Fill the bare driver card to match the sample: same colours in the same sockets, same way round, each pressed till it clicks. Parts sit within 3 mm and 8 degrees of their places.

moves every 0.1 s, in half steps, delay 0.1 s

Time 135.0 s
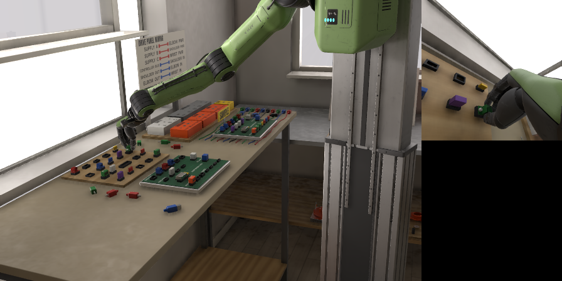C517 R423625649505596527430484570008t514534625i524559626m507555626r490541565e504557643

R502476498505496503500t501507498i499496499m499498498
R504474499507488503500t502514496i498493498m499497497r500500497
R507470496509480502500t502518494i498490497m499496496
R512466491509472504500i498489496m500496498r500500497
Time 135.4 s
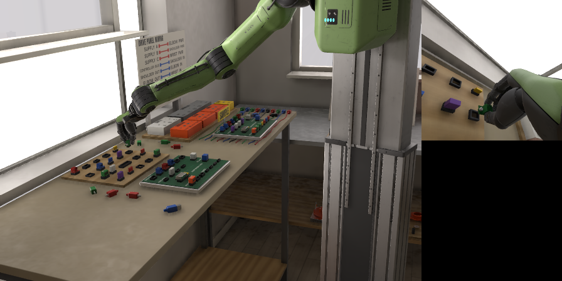C517 R423620649502595531427480565003t514537624i524560626m506551623r490541564e505556647

R519468483511460502500t503514495i498487495r500500497
R524476478512452497500
R525484476513448495500r500500497
R523490476513448493500i497488496r500501497
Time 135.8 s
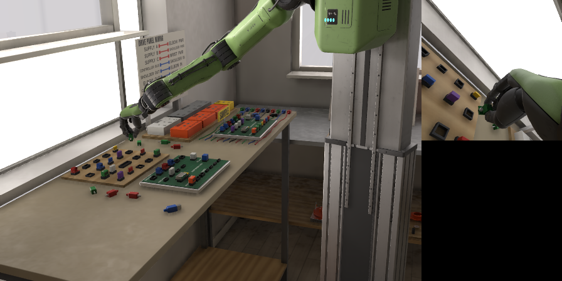C517 R427614646491592538412475539001t514538624i525559626m506550623r490541560e509551658

R519494477512450491500t504512496i497489496
R517496478512450491500t504511497i497490497m500498500r500501498
R518496480512450491500t503509498m500499500r500501498
R518496480514448489500t503509497
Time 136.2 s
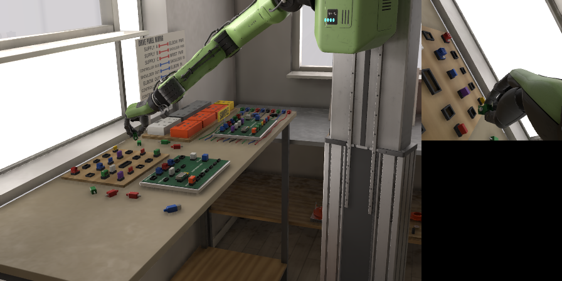C517 R430612641481589542402478502002t514538624i524560626m506550623r490542557e511542668

R516498480514450489500r500501499
R512498479514450489500t503511496
R509498477514450489500
R507498476513450487500t503512496m500499499
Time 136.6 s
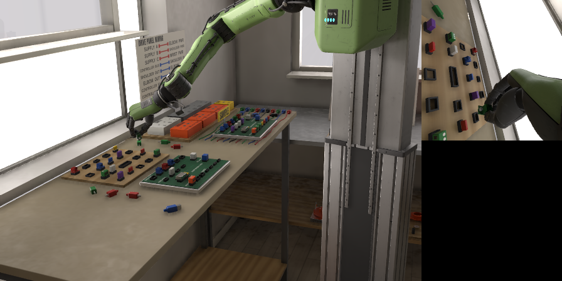C517 R433611637472586542407487465002t514537624i524560626m506550623r490543556e508530672

R503496475511450487500i498489496e470440493
R497494470510448488500
R494494466507448486500
R494494464503450485500t503513496i498488496m500498499
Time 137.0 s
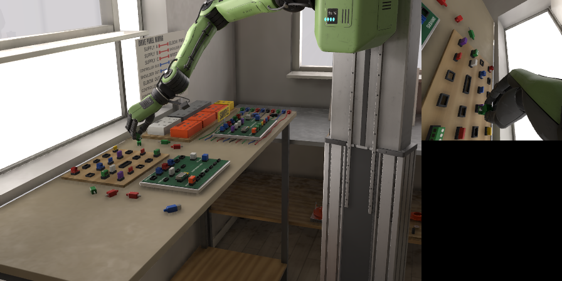C517 R433610631465586538425499433002t514538624i524559626m506550623r490543556e502518671

R498498466500452484500t503514495
R506500470498452482500t503515495
R510500473496454480500i497488495m499497498
R513496477491456479500t504515495i497487495m499496498
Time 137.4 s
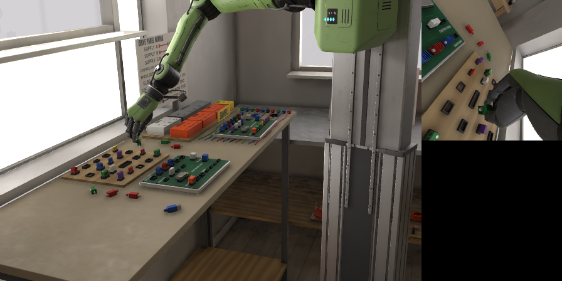C517 R433610624464590525453506412001t514538624i524559626m506550623r490543556e495509667

R523496483491458479500
R530498489489460480500
R542500497489460478500
R550498503489460478500
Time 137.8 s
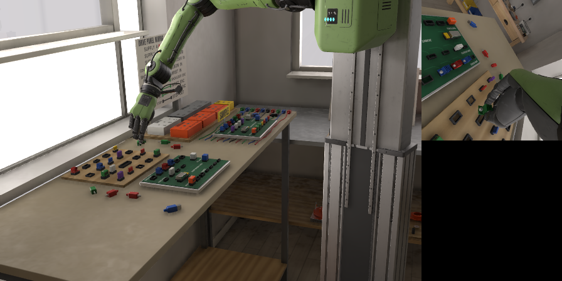C517 R438609620472596509482504402001t514538624i524559626m506549623r490543556e492505664

R555494506489458478500
R557488508487456480500
R551478499486452485500i498486495m500498499
R545468490485450489500
